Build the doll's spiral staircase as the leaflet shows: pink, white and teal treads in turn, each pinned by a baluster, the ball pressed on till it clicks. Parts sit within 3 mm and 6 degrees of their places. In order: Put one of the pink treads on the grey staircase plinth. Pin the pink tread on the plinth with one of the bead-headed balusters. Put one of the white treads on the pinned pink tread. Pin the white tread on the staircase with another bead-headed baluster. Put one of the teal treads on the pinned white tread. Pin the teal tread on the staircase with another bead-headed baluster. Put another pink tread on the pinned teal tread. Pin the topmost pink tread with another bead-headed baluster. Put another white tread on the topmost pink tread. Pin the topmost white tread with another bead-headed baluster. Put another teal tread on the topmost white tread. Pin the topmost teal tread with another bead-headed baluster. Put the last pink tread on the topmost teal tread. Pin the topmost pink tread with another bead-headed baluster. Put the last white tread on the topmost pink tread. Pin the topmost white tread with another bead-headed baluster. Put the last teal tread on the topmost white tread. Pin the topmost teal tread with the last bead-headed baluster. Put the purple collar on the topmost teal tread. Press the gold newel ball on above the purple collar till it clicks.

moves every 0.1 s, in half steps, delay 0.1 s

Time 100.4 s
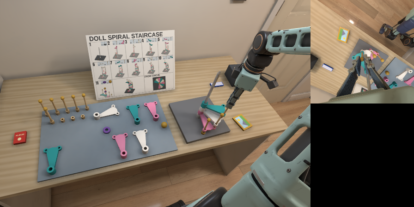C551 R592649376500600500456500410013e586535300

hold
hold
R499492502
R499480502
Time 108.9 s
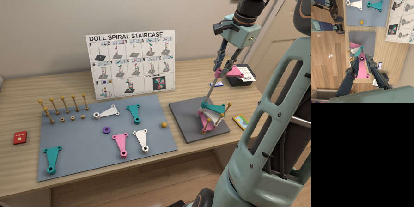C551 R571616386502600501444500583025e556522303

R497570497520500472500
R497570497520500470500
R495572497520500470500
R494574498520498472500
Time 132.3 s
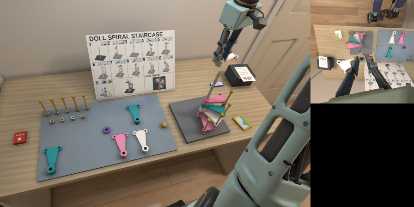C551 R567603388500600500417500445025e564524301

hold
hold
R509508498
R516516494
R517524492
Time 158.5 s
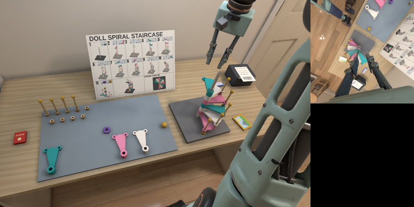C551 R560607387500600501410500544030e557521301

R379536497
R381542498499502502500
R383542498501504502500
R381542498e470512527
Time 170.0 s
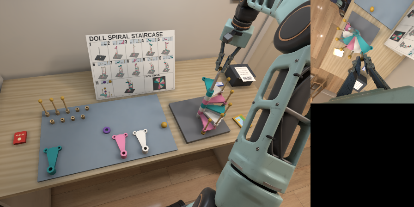C551 R581629406500600500410500544013e569543321

hold
hold
hold
R500494500
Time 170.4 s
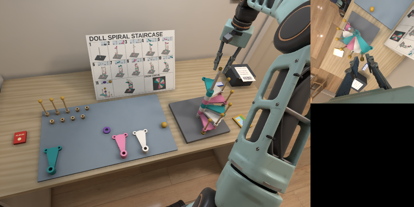C551 R581629406500600500410500544028e569543321

R500482500
R496460499
R486438496
R463438492500500500514
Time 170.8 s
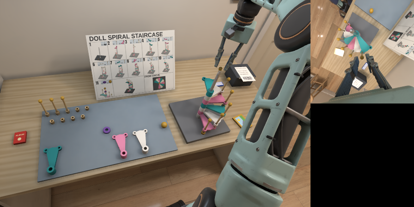C551 R580623406500600500410500544028e569541321

R433462489
R407494484e471472484
R393522480
R393542474
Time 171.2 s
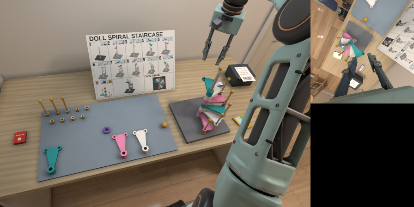C551 R564617403500600500410500544042e563535317

R394552464499502502500
R404554448
R416554433
R428554421e481470468
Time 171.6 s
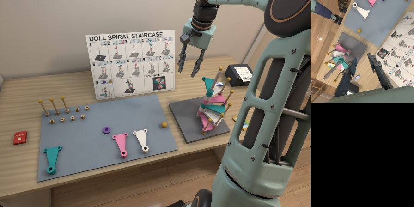C551 R542628394500600500411500545042e555530314

R434554412499502502500e484472467
R439554408e480474468
R439552408e476478473
R439552410e475482479
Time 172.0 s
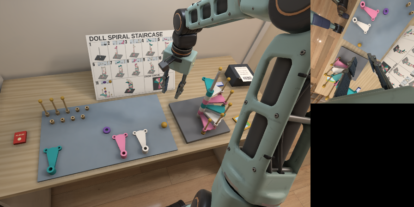C551 R527641375500600500411500546042e550523307

R438554412e472488487
R436554413498502499500e469494494
R431554418
R425554424
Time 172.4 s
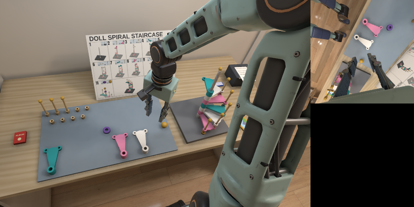C551 R515651358501600500411500546042e543520303

R420556427499500502500
R420556434499502502500
R424556437
R437552448
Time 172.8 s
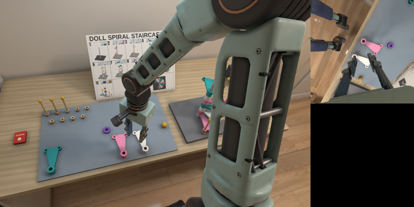C551 R495666341500600500412500547042e531522306

R459544467
R476536479e472520522
R490524491
R498512499
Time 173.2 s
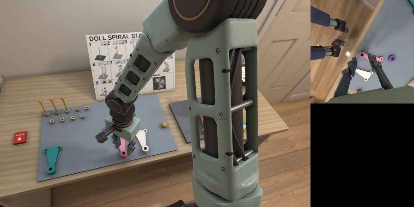C551 R487675334500600500412500547042e520527311

hold
hold
hold
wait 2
R500510500
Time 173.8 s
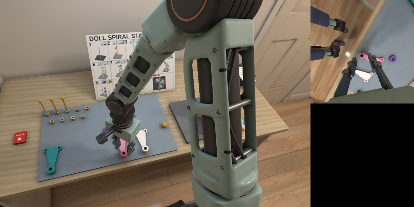C551 R487676334500600500412500547042e519528312

R500520500
R500530500
R502534501500502500500
R502526501
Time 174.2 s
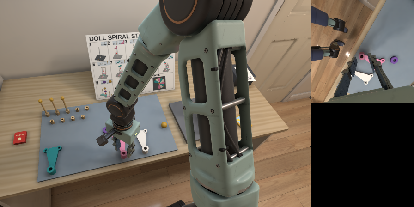C551 R487679334500600500412500547042e517530314

R500516500
hold
R500502500
hold
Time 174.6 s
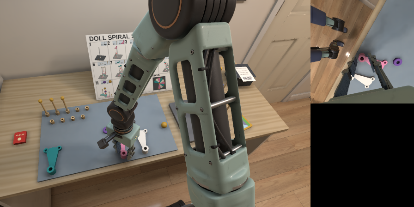C551 R487684334500600500412500548042e514533316

R500500500500500500479
hold
hold
hold
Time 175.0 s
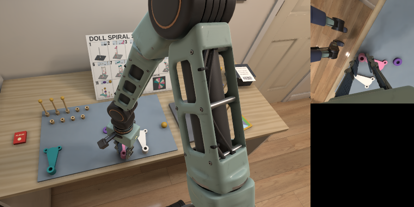C551 R487684334500600500412500548025e514533316

hold
hold
R500500500500500500495
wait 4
R500486500
R503470503
R517450513
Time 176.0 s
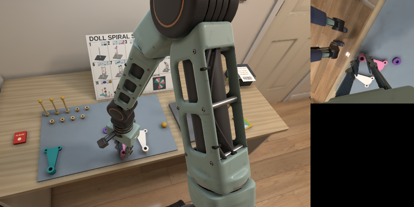C551 R487682334500600500412500548025e514532316

R533432523
R552422536
R568420549498498499500
R576422557
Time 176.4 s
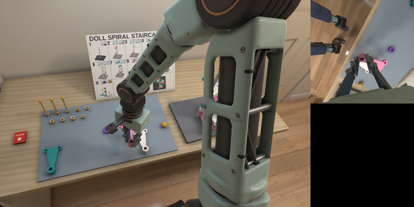C551 R496667340500600501412500548025e527524309

R579424560500498500500
R581426561
R580426558e546486467
R581426561
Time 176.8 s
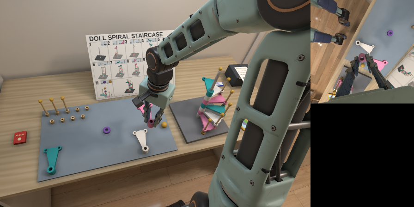C551 R514650353500600500412499547025e541518300

R582426559501498498500
R582426559
R581426561
R582428559500498500500
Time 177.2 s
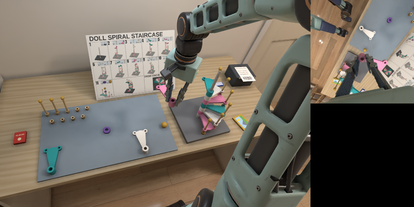C551 R529635364500600500411500546025e548516294

R582428559
R582428559
R581428561e531518523
R580430558501498498500e534522528
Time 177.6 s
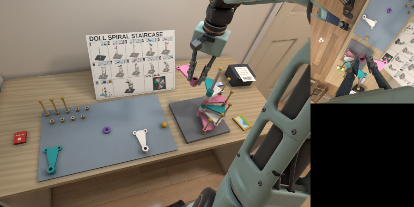C551 R549616378499600500411499545025e553517295

R577436555
R563452545
R549468535
R529488522
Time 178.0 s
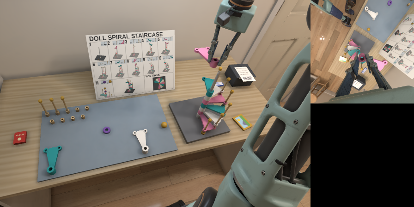C551 R564603388499600500410499544025e560522301

R513500512
hold
hold
R500500500
hold
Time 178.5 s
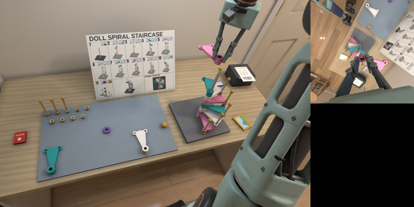C551 R567603390500600500410500544025e561524303

hold
R506506493
R514512485
R520518480
R517522482
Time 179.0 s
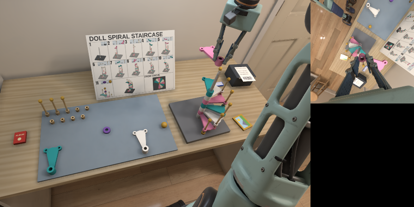C551 R568604389500600500410500544025e562523302

R511526488
R503526497
R500530500
R499536502
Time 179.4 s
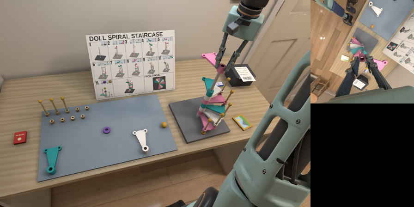C551 R571610386500600500410500544025e563523301

R500544500
R500552500
R500564500
R500572500e518520519
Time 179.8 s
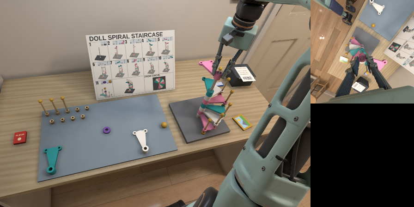C551 R571619386500600500410500544025e564524303

R500564500e518520519
R500550500
R500532500
R500518500
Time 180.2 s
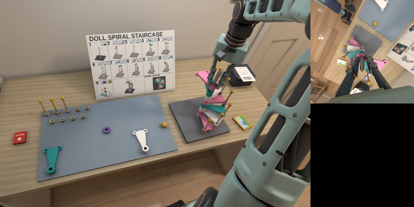C551 R571633386500600500410500544025e567528307

hold
hold
hold
hold
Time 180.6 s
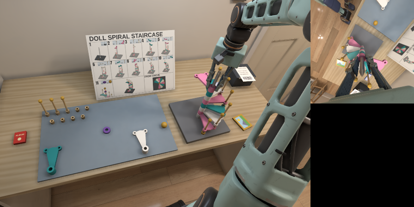C551 R571635386500600500410500544025e567529307

hold
R500500500498500499515
hold
hold
hold
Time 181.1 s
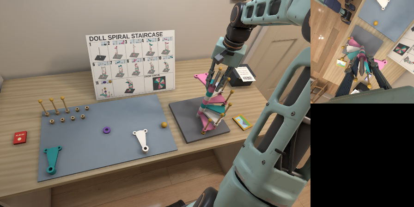C551 R571636386500600499410500544034e567529308

R500498500
R500486500
R500470500
R500442500
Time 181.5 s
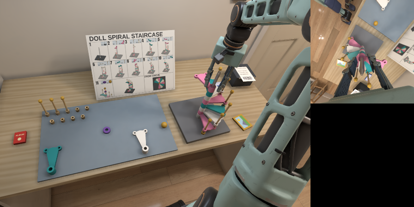C551 R571634386500600499410500544040e566529307

R500414500
R491396502
R475396502502500501490
R438426498e473478478
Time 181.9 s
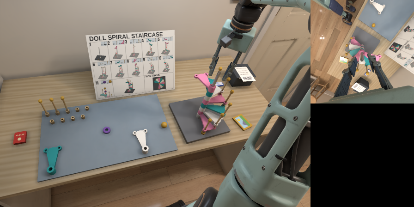C551 R570617386500600500410500544040e563524302

R406462496502502499500e467480485
R385502497503502497500e460484494
R377526497503502497500e460490502
R379536495502504499500
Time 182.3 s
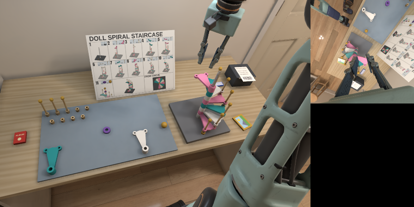C551 R552607386501600503411500545030e555519299

R379538495504504499500
R377540495504502499500
R377540495504502499500
R382540494504502499500
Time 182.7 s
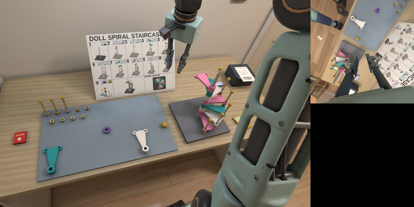C551 R525616385504600505412501547030e546519302

R378540493504502499500e459518531
R379540495504502499500e458522534
R381540496504502499500e450524534
R379540495506502500500e441528534
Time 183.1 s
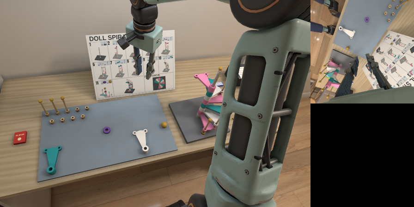C551 R501624384505600508413501549030e536523309

R377540495506504500500
R379540495504504499500
R379540495504502499500
R381540496504502499500
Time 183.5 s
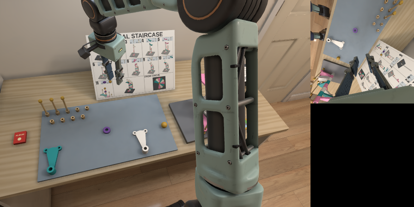C551 R471634383507599511414501552030e521531317

R381540496506502500500
R379540495507502498500e414564519
R379540495505502497500
R385542497504502499500
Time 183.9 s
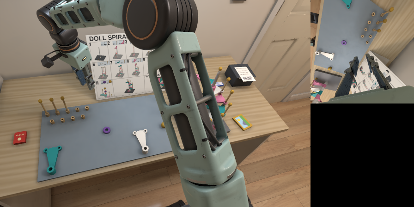C551 R444642383510599514415501553030e502544322

R395544497506502500500
R420540498
R449536499504500501500
R477526502
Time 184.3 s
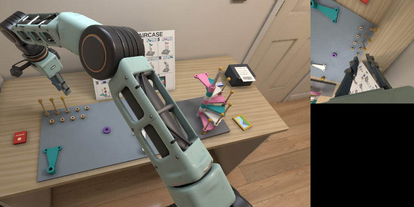C551 R422652382512598516416501555030e483562322

R494518500
R499508502
hold
hold
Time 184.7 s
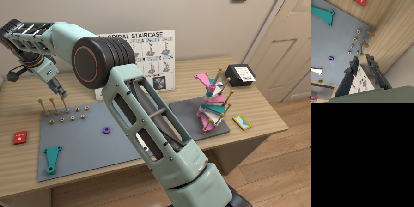C551 R419656382512598517416500555030e481566322

hold
hold
hold
R502510501
R502522501
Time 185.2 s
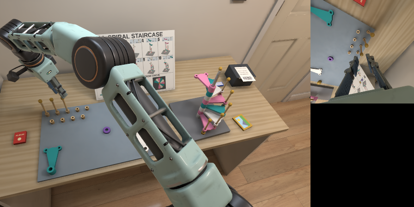C551 R419656382511598517416500555030e481566322

R502532501
R500536500
R500530500
R500518500
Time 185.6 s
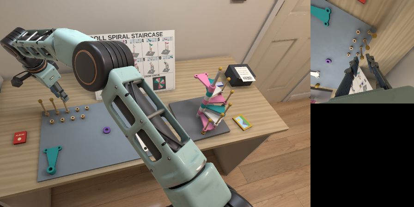C551 R419662382511598517416500555030e480569322

hold
hold
R500500500500500500479
hold
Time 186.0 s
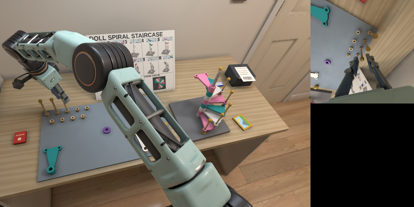C551 R419664382511598517416500555030e480570323

hold
hold
hold
hold
R500500500500500500496
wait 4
R500486500
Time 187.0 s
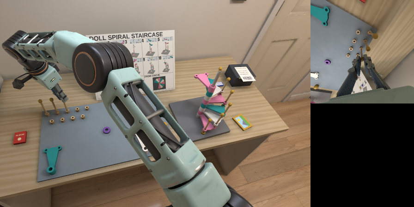C551 R419664382511598517416500555013e480570323

R502468501
R515444504500498500500
R533428507500496500500e538446504
R563418512498492499500
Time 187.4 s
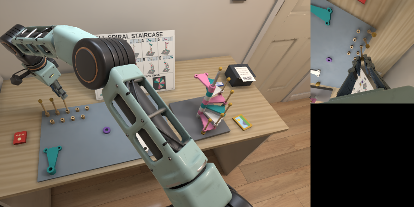C551 R420658382511598518416500554013e482565322

R587420517498488499500
R601424518498486499500
R605432517498486499500
R607440520498488499500
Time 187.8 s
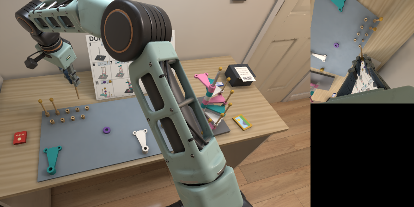C551 R438640386509598519412499547013e498547322

R610444521499488498500e582444486
R614448522499486498500e583452484
R616454522498486499500
R616460522498486499500
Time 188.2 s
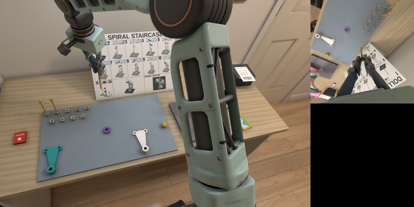C551 R462628390507598520407500537013e517533318

R616462522500486500500
R620462523501486498500
R618462523499486498500
R616464522498486499500e559484478
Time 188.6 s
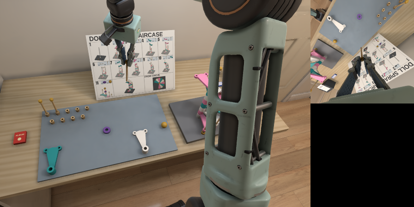C551 R488619394505598521404499526013e532525311

R616464522500486500500e559488478
R621464521501486498500e553490479
R620466523501486498500
R618472523500486500500
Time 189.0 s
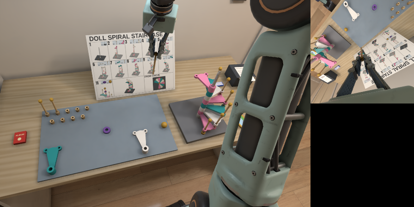C551 R515611399503598521401500515013e545522306

R620478523500486500500
R624484524501486498500
R622492524501486498500
R619500521500486500500e555524510
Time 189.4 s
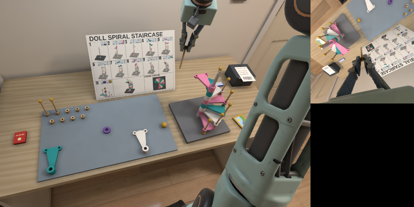C551 R542605404500598521400500504013e555523304

R613506519500488500500e555528512
R589512517501490498500e540524513
R559516511501494498500
R530518506501498498500
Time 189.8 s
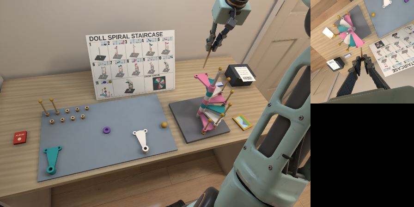C551 R565606408498598520400499494013e566528307

R508514502
R498508499
hold
hold
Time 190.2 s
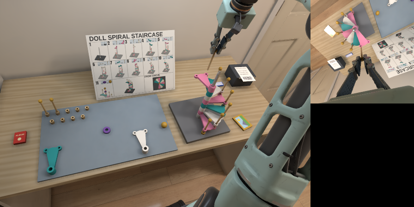C551 R569609408499598521400500493013e568529307

hold
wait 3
R502510501
R502518499
R502522499
